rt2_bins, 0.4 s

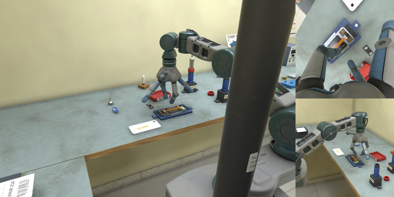R 553 10 60, 1 0 -100, 100 10 1, 34, tips 0 -27 157, 124 0 138, 0 26 156, -124 0 138. Base. Camera -247 356 465, 87 -26 -42, -30 -95 -3

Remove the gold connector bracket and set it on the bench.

0 105 102 117 128 128 128 196 128 128 128 128 128 128 128 128 128 128 128 128 128 128 128
